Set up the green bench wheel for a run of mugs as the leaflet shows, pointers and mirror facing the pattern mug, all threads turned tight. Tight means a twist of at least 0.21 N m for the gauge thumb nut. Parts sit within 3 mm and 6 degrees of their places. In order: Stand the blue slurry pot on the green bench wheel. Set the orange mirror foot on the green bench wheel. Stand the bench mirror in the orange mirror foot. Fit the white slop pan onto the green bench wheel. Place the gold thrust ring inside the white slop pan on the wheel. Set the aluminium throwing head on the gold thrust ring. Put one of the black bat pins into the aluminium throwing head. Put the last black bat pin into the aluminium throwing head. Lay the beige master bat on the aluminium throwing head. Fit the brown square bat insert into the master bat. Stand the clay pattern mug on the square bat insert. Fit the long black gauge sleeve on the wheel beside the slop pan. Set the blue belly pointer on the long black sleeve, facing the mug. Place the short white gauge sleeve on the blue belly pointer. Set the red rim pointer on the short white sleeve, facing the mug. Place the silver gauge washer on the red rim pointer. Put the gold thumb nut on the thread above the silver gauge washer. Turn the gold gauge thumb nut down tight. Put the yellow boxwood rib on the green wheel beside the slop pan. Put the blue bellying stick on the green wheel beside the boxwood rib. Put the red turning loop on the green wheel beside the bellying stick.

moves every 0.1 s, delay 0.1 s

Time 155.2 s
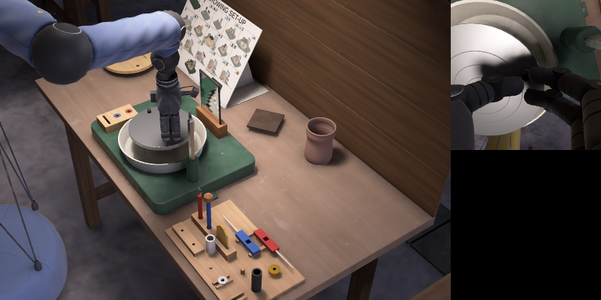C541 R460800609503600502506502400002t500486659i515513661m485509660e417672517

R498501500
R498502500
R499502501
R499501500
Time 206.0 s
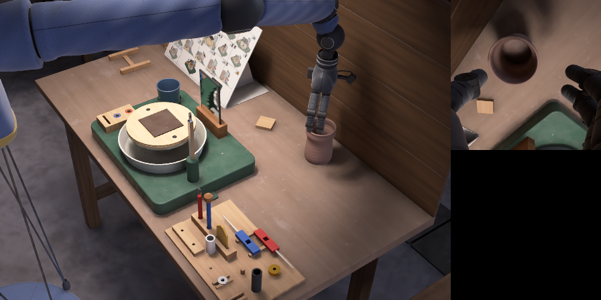C541 R572794627499600500471499404105t500435677i515563678m485563678e501666554

R500504502
hold
R498497500500500499500
R498500501
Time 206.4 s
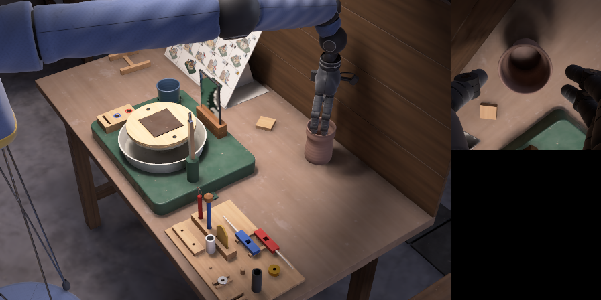C541 R573797628500600501472501404105t500435677i515563678m485563678e501668554

R498508502
R497516502
R497519501499500499500
R498518500
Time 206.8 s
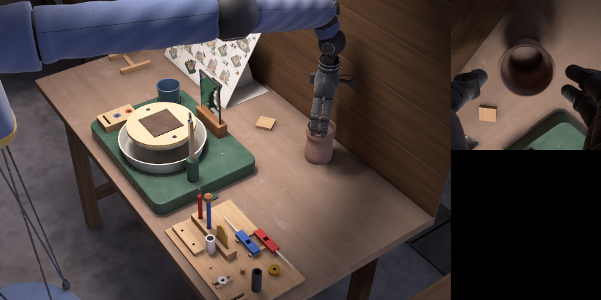C541 R573803629501600500472500404105t500435677i515563678m485563678e500673557

R498515499
R498512499
R498507500
hold
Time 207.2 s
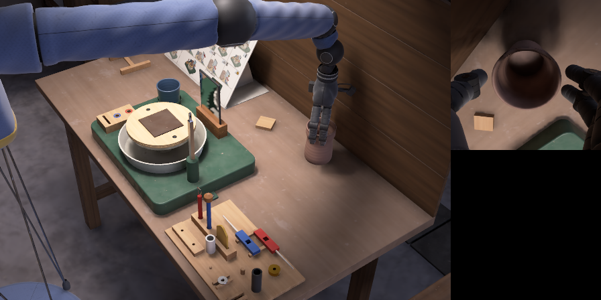C541 R573809629501600499472500404105t500435677i515563678m485563678e499677558

hold
Rt500506500i500496500m500496500
Rt500514500i500488500m500488500
Ri500488500m500488500
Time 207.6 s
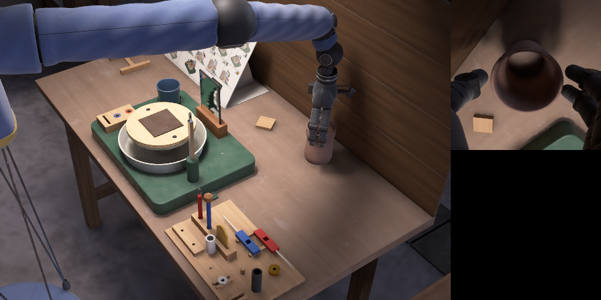C541 R573809629501600499472500404096t500441677i515559678m485559678e499677558

Rt500508500i500488500m500488500
Rt500492500i500495500m500495500
Rt500497500i500497500m500498500
Rt500508500i500492500m500492500
Rt500519499i500485499m500485499
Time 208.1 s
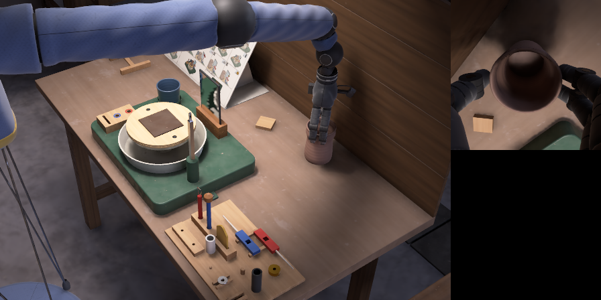C541 R573809629501600499472500404085t500443677i515551678m485551678e499677558

Rt500520498i500484498m500484498
Rt500522497i500479497m500479497
Rt500522497
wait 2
R498490500
R496483499
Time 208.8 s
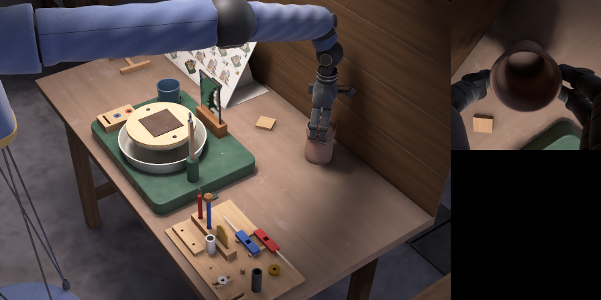C541 R573807629501600500472500404081t500445677i515549678m485549678e499676558

R486478497
R473477494
R463473492
R457471491
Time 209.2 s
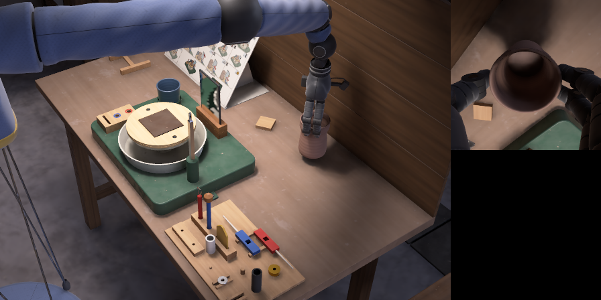C541 R561797626502600500472500404081t500445677i515549678m485549678e503666546

R454470491
R454471492
R454472492
R454471492
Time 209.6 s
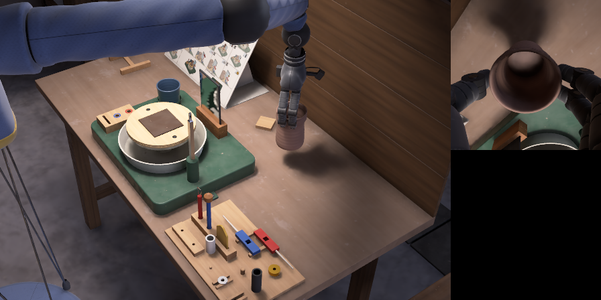C541 R544787623502600500472501404081t500445677i515549678m485549678e505657531

R454471491e500482481
R454470492
R454470491
R454471491
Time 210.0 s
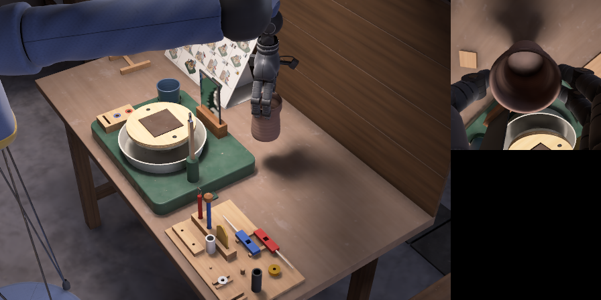C541 R524775619502600500472501404081t500445677i515549678m485549678e505649520

R454472492499500501500
R453472493
R452475496e498485494
R450480499e495473506
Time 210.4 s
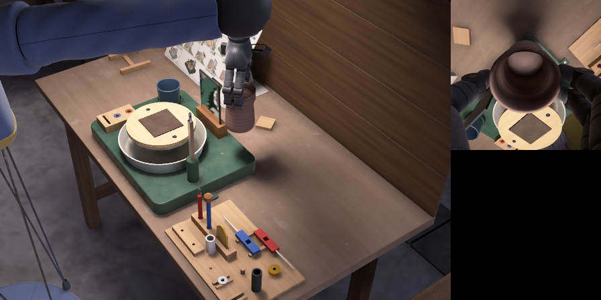C541 R502764616503600500472501404081t500445677i515549678m485549678e504642515

R448485504e495476513
R447491508e497489517
R447496512e499499521
R447498513e499501524
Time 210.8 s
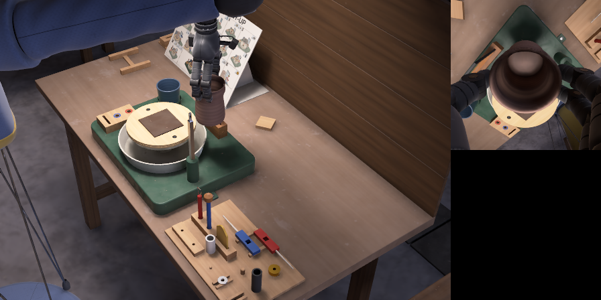C541 R480761619502600500472501404081t500445677i515549678m485549678e503635522

R447499513500500500500e499502525
R447499513e498502528
R447501513e497502531
R451505512
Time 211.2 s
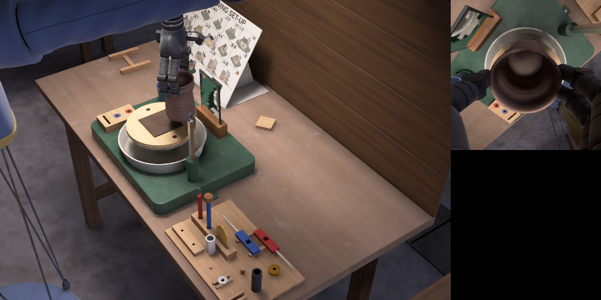C541 R461762624503600500472501404081t500445677i515549678m485549678e501635536

R466514508
R482520505
R492515501i500482498m500482498
hold
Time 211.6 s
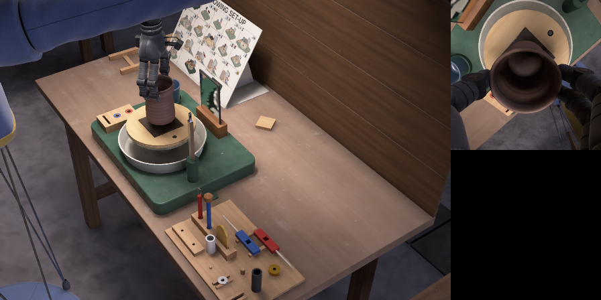C541 R451769627502600500472501404081t500445677i515549678m485549678e501640544

hold
hold
hold
hold
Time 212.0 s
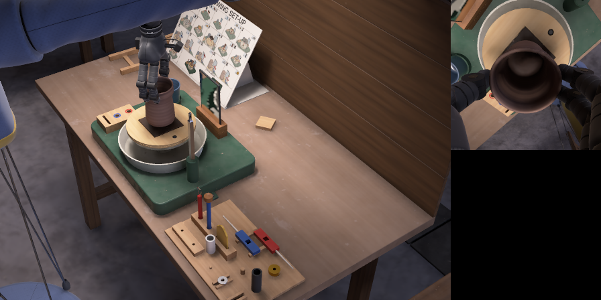C541 R451769626502600500472501404081t500445677i515549678m485549678e501640544

R500501499501500500500
R501504498502500501500
R500503498
R499502499
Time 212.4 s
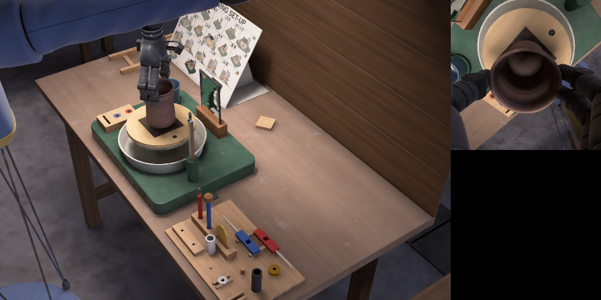C541 R452771626501600502472502404081t500445677i515549678m485549678e502642541

R498501501
hold
R498498501
hold
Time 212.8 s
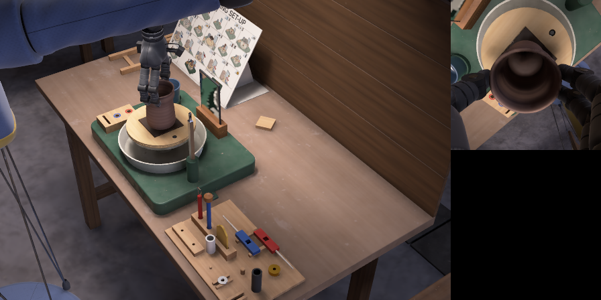C541 R451772626501600502472502404081t500445677i515549678m485549678e502643542

hold
R499499500
R498501500t500517498i500486498m500486498
Rt500506500i500495500m500495500
Rt500499500i500501500m500501500
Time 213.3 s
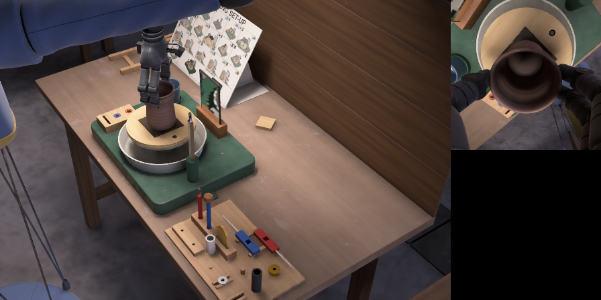C541 R451772626501600502472502404082t500444677i515549678m485549678e502643542

Rt500498500i500503500m500503500
Rt500498500i500504500m500504500
Rt500497500i500505500m500505500
Rt500492500i500510500m500510500
hold
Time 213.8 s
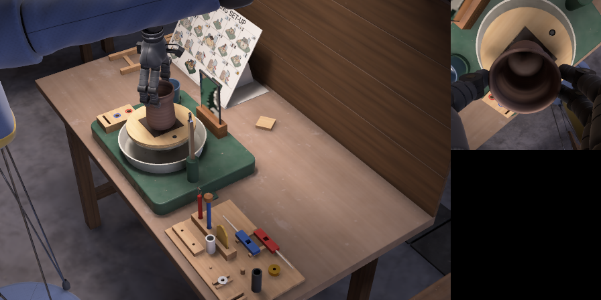C541 R451772626501600502472502404093t500439677i515555678m485555678e502643542

R499499501t500497500
Rt500501500
R498497501
R498485500
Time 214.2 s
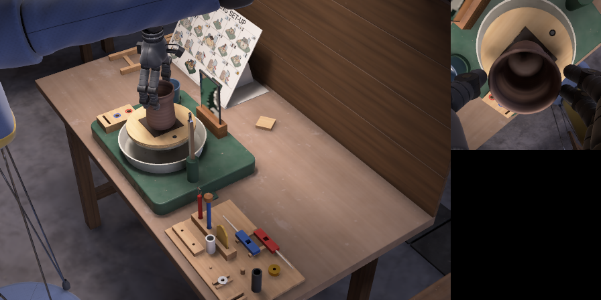C541 R451772626501600502472502404102t500436677i515561678m485561678e502643542

R499471499t500501500e498481491
R502462494e497474484
R506462486499501500500t500506500i500496500m500496500e498475476
R513475472499503500500t500512500i500488500m500488500e502486461
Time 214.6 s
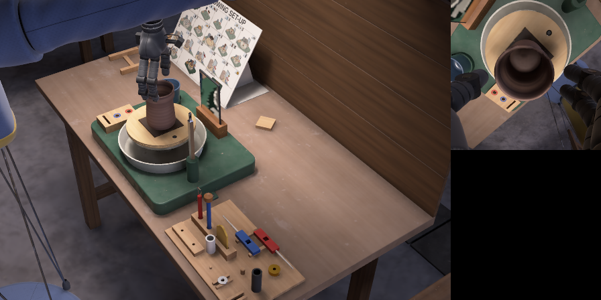C541 R452760624502600502472502404101t500437677i515561678m485561678e501633535

R520491460499504500500i500488500m500488500e505498449
R524499454500504500500t500508500i500488498m500488498e504504442
R524500454499505501500t500505500i500488490m500488490e502504442
R523499454499505500500t500507496i500488486m500488486
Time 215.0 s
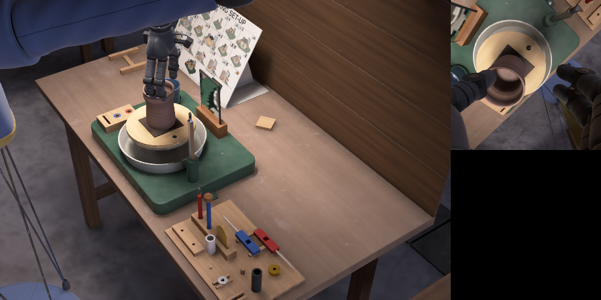C541 R463756604501600502465502406073t500449677i515545675m485545675e502632512

R522498455499504500500t500510489i500488485m500488485
R522499455499504500500t500512484i500489490m500489490
R523501454499505500500t500512485i500489495m500489495e492509441
R523505454499505500500t500509491e490510443
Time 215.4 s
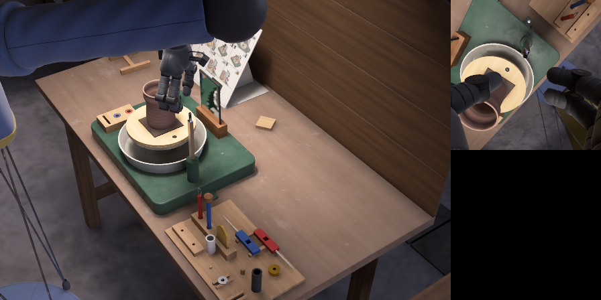C541 R474756584501600501459501409045t500463662i515530660m485530660e500636486

R523509455499504499500t500506497e489514447
R522515457499503499500t500504500e488517451
R521520459499503500500t500504500m500499500e487518454
R520523461499503500500t500504500e487520457
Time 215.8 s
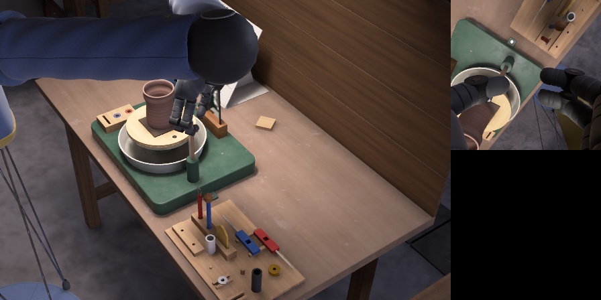C541 R484763565500600501455501411033t500470659i515526660m485526660e495642465

R520524461500503499500t500494503i500498500m500498500e485521458
R519526461500503499500t500502500i500499500m500499500
R519526461500503499500
R520526461
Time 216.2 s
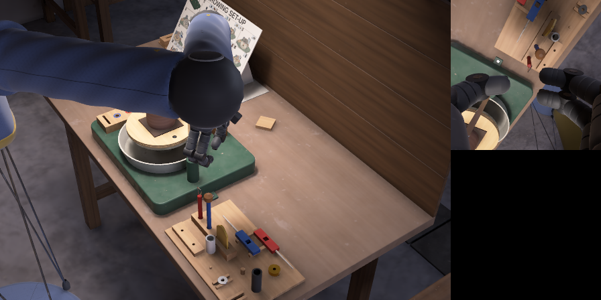C541 R492773550500600501451501413033t500469660i515525660m485525660e489651448

R519526461499502499500e483518468
R520526462499503499500e484514472
R520526462500503499500e482514471
R520526462500503499500e482514472
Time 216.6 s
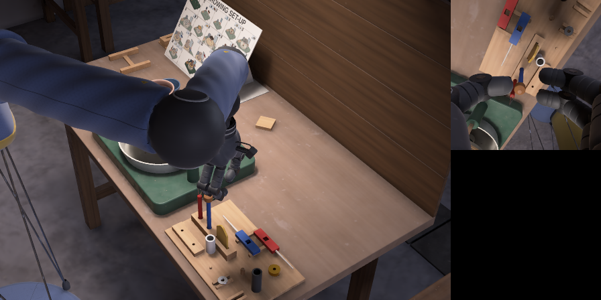C541 R503787531500600500448500415029t500473659i515525660m485525660e482657435

R519526461500503499500e483515476
R520525461500503499500e484512478
R520526461500503500500
R520525461
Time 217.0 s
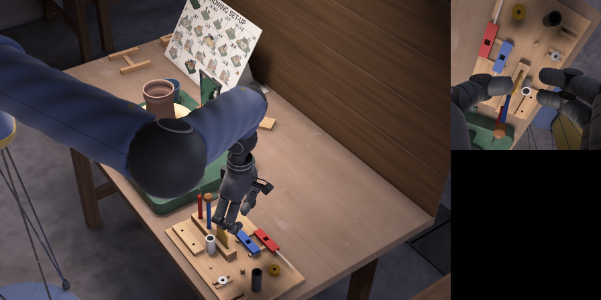C541 R512799514500600500444500417029t500473659i515525660m485525660e475663426

R519525462500502499500
R516521468500503499500e490512487
R511516476
R506507487
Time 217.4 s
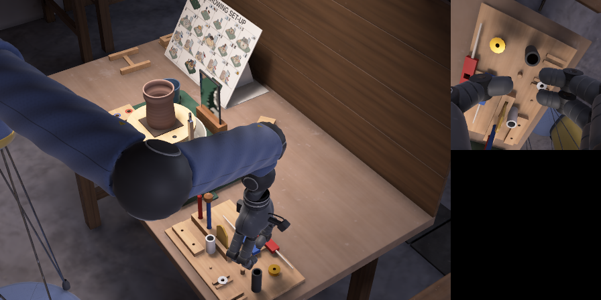C541 R520809499499600500442500419029t500473659i515525660m485525660e471667421

Re496506496
hold
hold
hold
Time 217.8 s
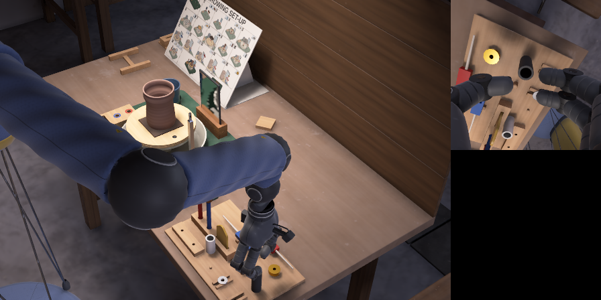C541 R520810498500600500442500419029t500473659i515525660m485525660e470668420

hold
R498509501e501508503
R498519502500501499500e504515506
R498522502
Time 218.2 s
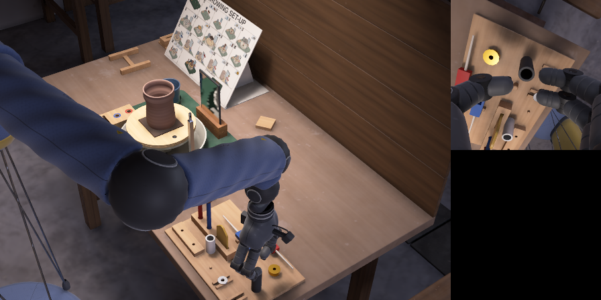C541 R520814499500600500441500419029t500473659i515525660m485525660e471671421

R498518501
R499509500
R498502500
hold
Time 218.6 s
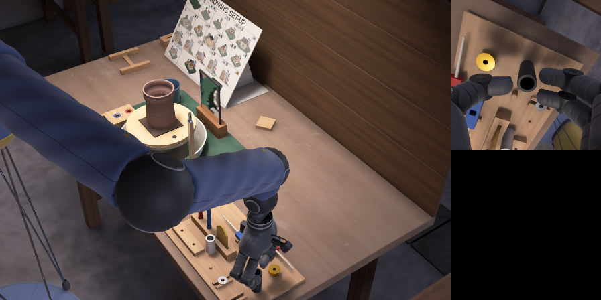C541 R520820499501600500441501419029t500473659i515525660m485525660e472673422

Rt500504500i500496500m500496500
Rt500512500i500488500m500488500
hold
Rt500499500i500499500m500499500
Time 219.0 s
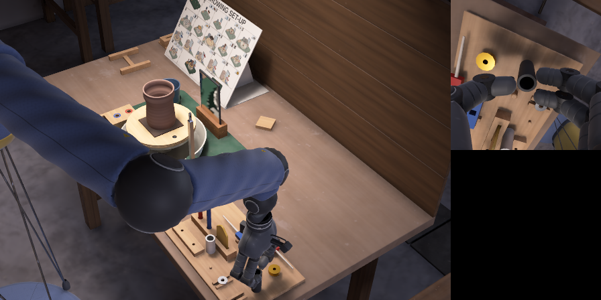C541 R520820499501600500441501419015t500481659i515518661m485518661e472673422

Rt500499498i500500498m500499498
Rt500502497i500498497m500498497
Rt500507497i500495498m500495498
Rt500506498
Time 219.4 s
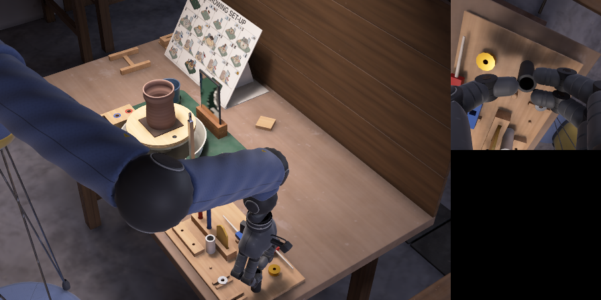C541 R520820499501600500441501419015t500480658i515517659m485517659e472673422

Rt500505498
Ri500495498m500495498
hold
R499497500
R499492500
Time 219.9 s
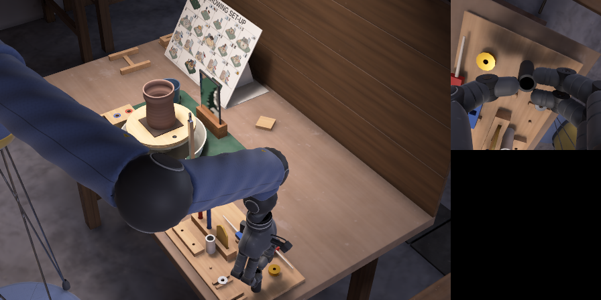C541 R520819499501600500441501419015t500480658i515517660m485517660e472673422

R499486501
R498483501
R498482502
R494480509499500500500
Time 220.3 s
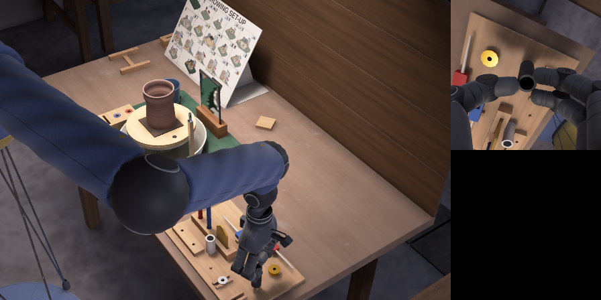C541 R520813499501600500441501419015t500480658i515517660m485517660e470671420

R490476519
R486469528
R484464532
R483463533e510491510
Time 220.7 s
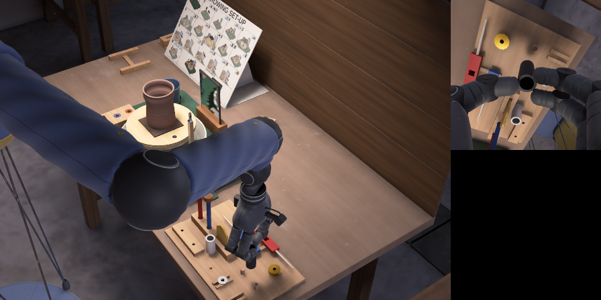C541 R515801510502600500441501419015t500480658i515517660m485517660e472669422

R482463534e511490512
R482463535e512489515
R483463535
R483462534
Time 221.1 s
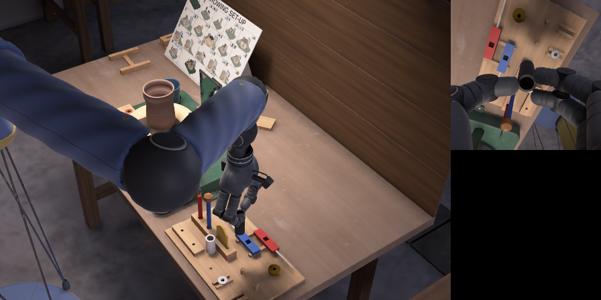C541 R508786524502600500441501419014t500480658i515517660m485517660e477664428

R482462534
R483463534
R483463534e515485523
R483463535e515482524
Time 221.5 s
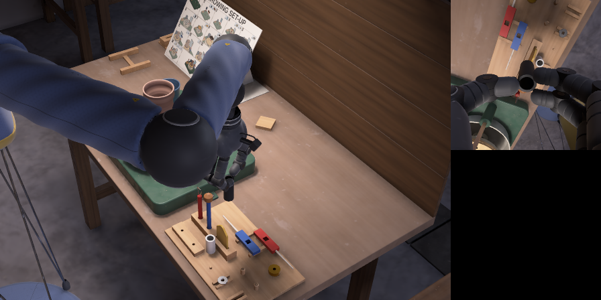C541 R501770539502600500441501419014t500480658i515517660m485517660e483659437

R482463535e515484526
R481466536500500500500e515485529
R481470539e516482533
R479476542e516471540
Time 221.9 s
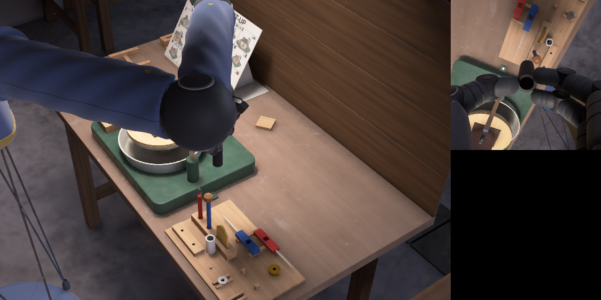C541 R493756554502600500441501419014t500480658i515517660m485517660e490651450

R478480545e514456546
R477484545e510451549
R477486545e509463548
R477487545e510480545
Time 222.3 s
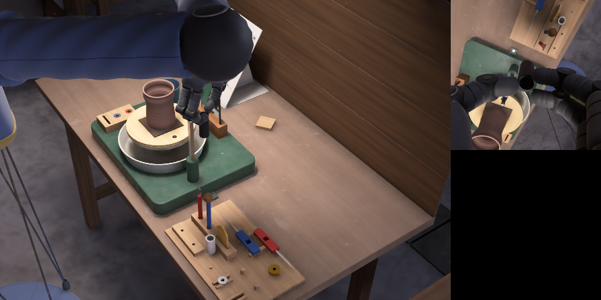C541 R483748576502600500441501419014t500480658i515517660m485517660e496631473

R478488544e507479546
R482494536501500500500e503478539
R486499526e501486528
R492500513
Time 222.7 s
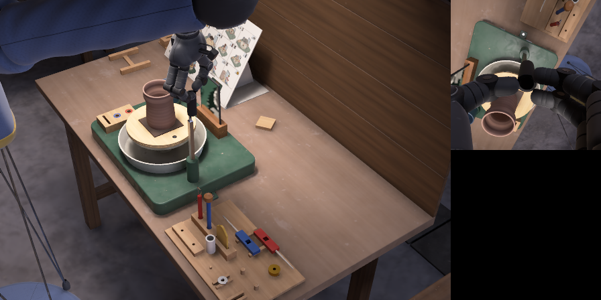C541 R477747589502600500441501419014t500480658i515517660m485517660e497622492

hold
R498499500
hold
R498498501
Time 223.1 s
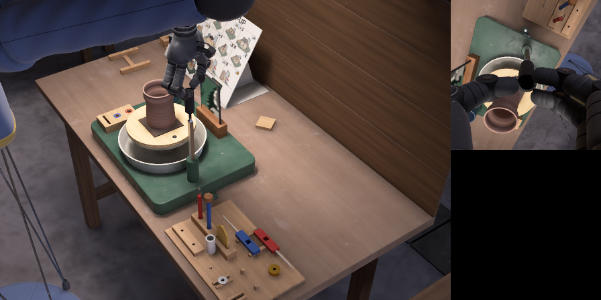C541 R476747590502600501441502419014t500480658i515517660m485517660e498622493

hold
R498498501
R498498501
hold
hold
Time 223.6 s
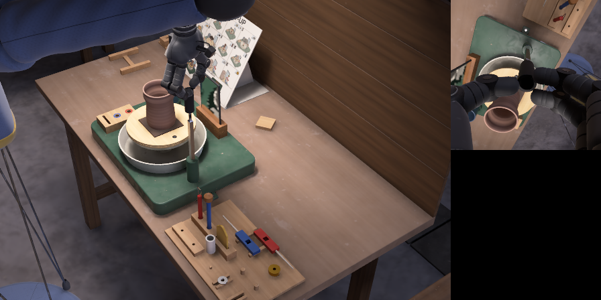C541 R476746591502600501441502419014t500480658i515517660m485517660e498622493

hold
R498508500
R499516500501500500500
R499515500
R499510499
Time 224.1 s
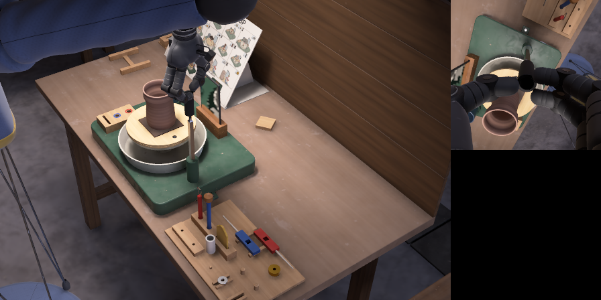C541 R476752590502600502441502419014t500480658i515517660m485517660e499626493

R498506500
R498503500
R498502500
R498505500
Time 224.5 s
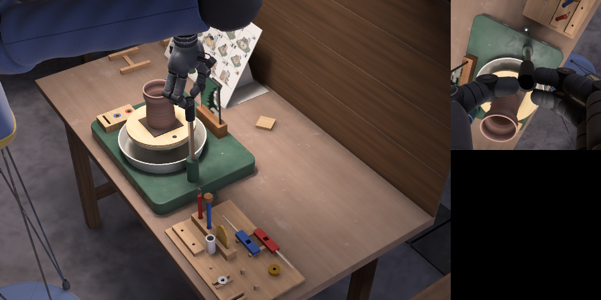C541 R476754590502600502441502419014t500480658i515517660m485517660e499628493

R498513501
R499521501e504512504
R499525500
R498525500
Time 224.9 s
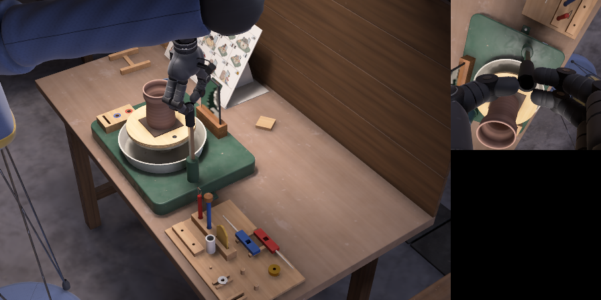C541 R476763590502600501441502419014t500480658i515517660m485517660e501632496

R498525500
R498525500
R498526500e504517504
R498526500
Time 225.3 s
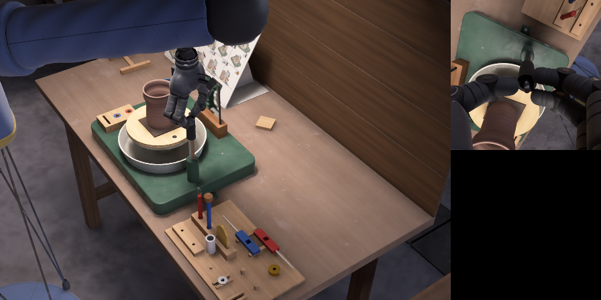C541 R476773590502600501441502419014t500480658i515517660m485517660e503639499

R499525501
R498525500
R498524500
R498522500
